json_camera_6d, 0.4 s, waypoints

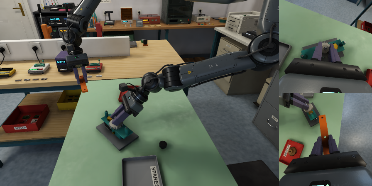R -267 -57 799, 26 96 -9, -92 22 -32, 23. L -96 105 684, -70 69 21, -28 -53 80, 24. Base. Camera 1401, -1 -84 -54
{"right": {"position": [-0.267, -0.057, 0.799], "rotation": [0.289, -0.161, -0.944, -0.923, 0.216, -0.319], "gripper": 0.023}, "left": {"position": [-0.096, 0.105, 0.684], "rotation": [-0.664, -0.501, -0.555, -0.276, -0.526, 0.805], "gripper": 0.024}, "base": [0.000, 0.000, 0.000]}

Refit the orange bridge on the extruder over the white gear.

{"right": {"position": [-0.267, -0.057, 0.799], "rotation": [0.289, -0.161, -0.944, -0.923, 0.216, -0.319], "gripper": 0.000}, "left": {"position": [-0.096, 0.105, 0.684], "rotation": [-0.665, -0.501, -0.554, -0.276, -0.525, 0.805], "gripper": 0.039}, "base": [0.000, 0.000, 0.000]}
